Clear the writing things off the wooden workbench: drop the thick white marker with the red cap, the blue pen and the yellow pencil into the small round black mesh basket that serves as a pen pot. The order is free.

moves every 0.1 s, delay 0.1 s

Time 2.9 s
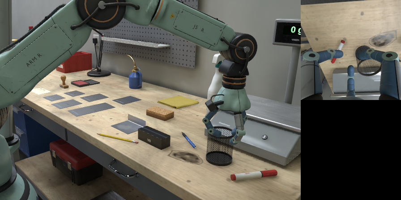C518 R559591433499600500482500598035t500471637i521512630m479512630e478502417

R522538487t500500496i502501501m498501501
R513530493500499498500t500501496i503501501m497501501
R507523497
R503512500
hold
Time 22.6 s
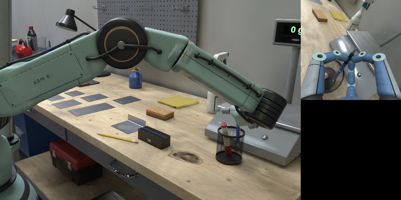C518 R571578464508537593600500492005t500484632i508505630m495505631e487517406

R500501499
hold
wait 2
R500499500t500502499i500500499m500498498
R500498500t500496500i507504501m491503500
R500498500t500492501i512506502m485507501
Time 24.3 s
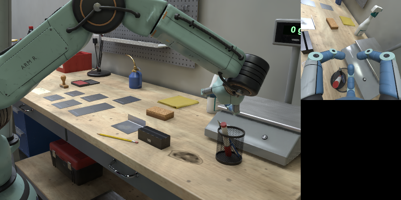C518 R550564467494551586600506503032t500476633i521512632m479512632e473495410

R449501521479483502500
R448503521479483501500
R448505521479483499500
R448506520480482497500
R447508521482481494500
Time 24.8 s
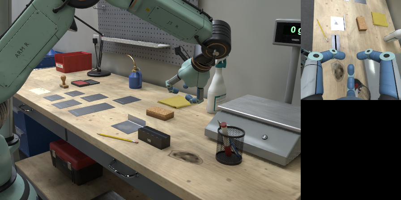C518 R524565477473576559596513526032t500476633i521512632m479512632e462486418

R448510521483481493500
R448512520484480491500
R449514520486480490500
R449516519489480489500
R449519518490480487500
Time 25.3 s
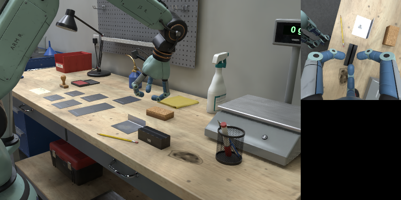C518 R493573488473594519581511558032t500476633i521512632m479512632e445477429

R451523517492480487500
R453526517495479487500
R457533515497479488500
R461538513498480489500
R471539509499485492500
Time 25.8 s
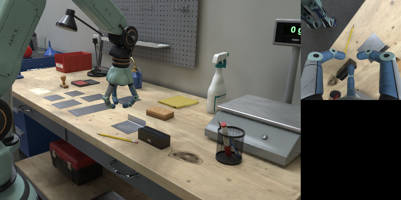C518 R470586496492600502557503582032t500476633i521512632m479512632e436475434

R482536506500492495500
R491530503500497498500
R496522501
R498513500
hold
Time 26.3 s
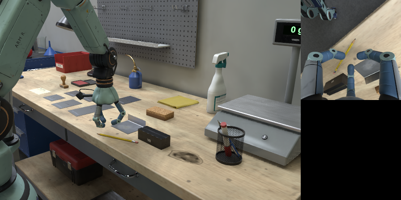C518 R461604499500600499544500590032t500476633i521512632m479512632e436479444

hold
hold
R500505500
R499510499
R499513499
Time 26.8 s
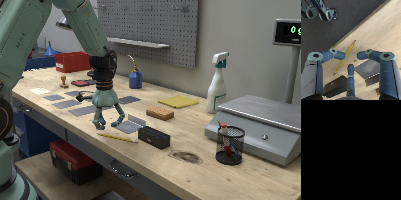C518 R461606499500600500544500590032t500476633i521512632m479512632e437480445

R499514500
R499513500
R500511500
R500509499
R500507500
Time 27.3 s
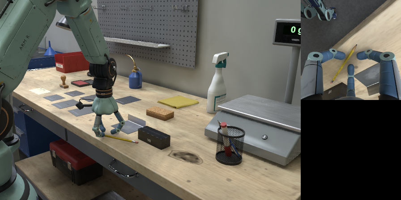C518 R460613499500600500544500590032t500476633i521512632m479512632e439483449

hold
hold
Rt500506500i496498500m504498500
hold
Ri496498500m504498500
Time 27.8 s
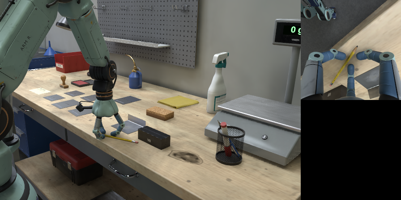C518 R460614499500600500544500590027t500480632i519511632m481511632e440483449

Rt500503500i496498500m504498500
Ri496498501m504498501
R500501500t500503501i496497501m504498501
Ri496497500m504497500
Rt500504500i496497500m504497500
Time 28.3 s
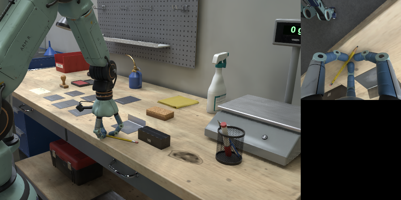C518 R460614499500600500544500590014t500485632i513508633m487508633e440483449

Rt500504500i496497500m504497500
Rt500499500i496498500m504498500
Ri496497500m504497500
Ri495497500m504497500
Ri496497500m504497500
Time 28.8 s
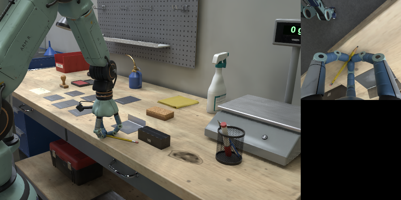C518 R460614499500600500544500590006t500485632i508505633m492505633e440483449

Rt500501500i499499499m501499499
Rt500503498i497498497m503498497
Rt500504498i496498496m504498496
Rt500504498
R500495499
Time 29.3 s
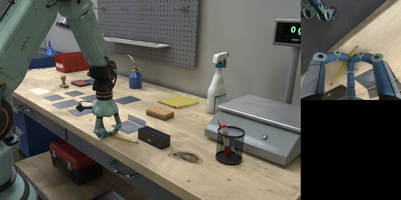C518 R460614499500600500544500590004t500486632i507504632m493504632e440483449

R500489499
R500482500
R502475500501500501500
R508461498503502502500
R513448496506504505500
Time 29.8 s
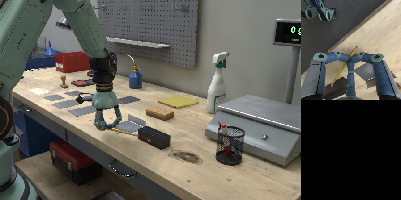C518 R461605499499600501544500590004t500486632i507504632m493504632e437479445

R520442493510508508500
R526443491514511511500
R533446490516512512500
R537451489515512512500
R543453488516513513500
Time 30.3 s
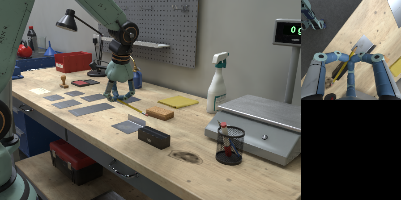C518 R476572494483594529563488577004t500486632i507504632m493504632e433470422

R547458487516513513500
R551463486516512512500
R553467485516512512500
R555472484516513513500
R557475484516513513500
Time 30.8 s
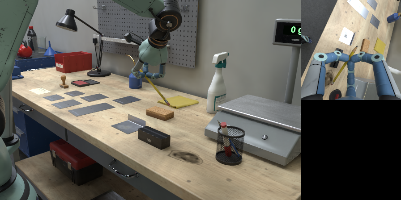C518 R503551487474575560582484555004t500486632i507504632m493504632e444474417

R559480484516513512500
R560485483517513512500
R561490483517513513500
R562493483516513513500
R562498483516513512500
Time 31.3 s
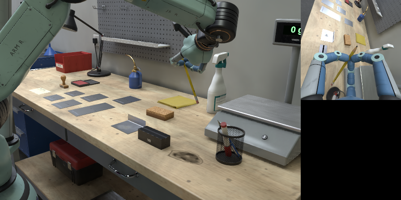C518 R532541479476550583594491532004t500486632i507504632m493505632e461485414

R560503484515512511500
R554507486511509509500
R544509489507505505500
R534509492504503502500
R524508495
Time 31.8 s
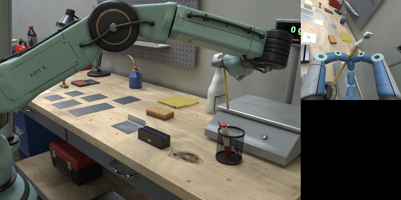C518 R560542471484530594599500517004t500486632i507504632m493505632e483508409

R513506498
hold
R500501500
hold
R500502500
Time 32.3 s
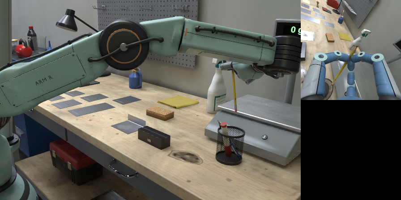C518 R565544470485529594599500516004t500486632i507504632m493505632e488517408

R498507499
R497512498
R497517497
R498522496
R499527494
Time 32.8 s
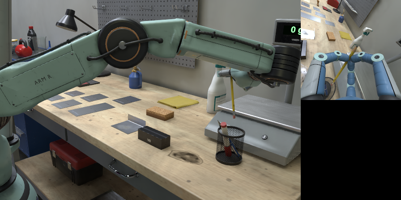C518 R563551469485529594599500516004t500486632i507504632m493505632e487517407

R500530492
R500531492
R501531492499500500500
R502530492
R502527492
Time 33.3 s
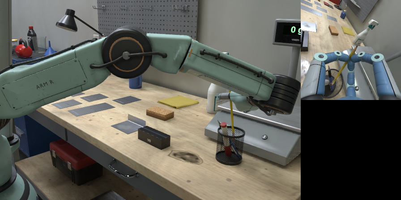C518 R564568465485530594599500516004t500486632i507504632m493505632e490523405

R502522494
R502518495
R501513496
R501509497
R501504499
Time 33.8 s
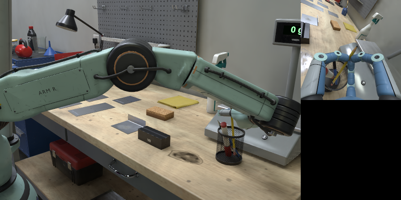C518 R564577462485530594599500516004t500486632i507504632m493505632e492528404

R500502500
hold
hold
R500499500
R500498500t500497501i503501500m498501500
R500498500t500486504i515508504m485508504
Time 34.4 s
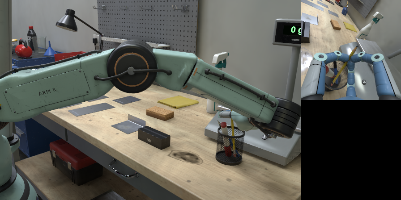C518 R564577462485530594599500516004t500486632i507504632m493505632e492528404

R500498500t500480505i523513505m477513505
R500498500t500482504i521512505m479512505
R500497500
R501491497i505503501m495503501
R501485493t500499500m498501500
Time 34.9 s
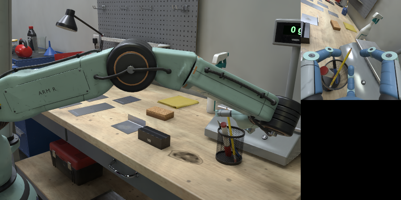C518 R564575462485530594599500516054t500464637i530517638m470518638e492527404

R502478488
R503473483
R504472476
R504472471
R505475467
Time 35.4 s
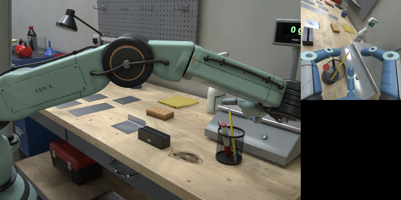C518 R566564454485530594599500516056t500464637i531518638m469518638e491525400

R506478465
R506485468
R505490472
R504493479
R503496485
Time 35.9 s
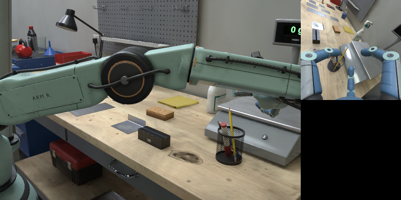C518 R569553437485530594599500516056t500464637i531518638m469518638e492532392

R501498492
hold
hold
hold
hold
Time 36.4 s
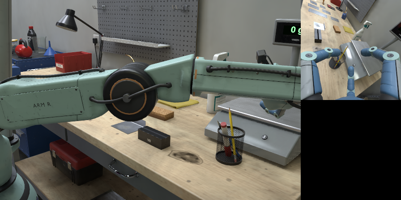C518 R569552433485530594599500516056t500464637i531518638m469518638e493538389

hold
R500500500
hold
hold
hold
hold
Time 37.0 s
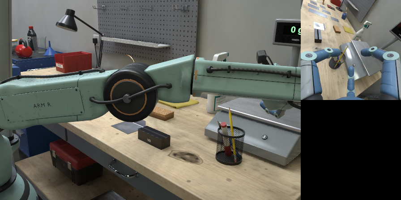C518 R569552433485530594599500516056t500464637i531518638m469518638e493538389

hold
hold
hold
hold
hold
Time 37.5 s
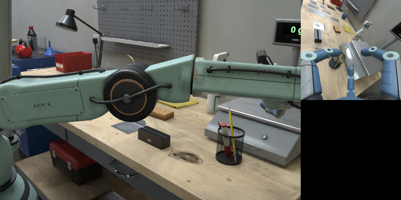C518 R569552433485530594599500516056t500464637i531518638m469518638e493538389

done
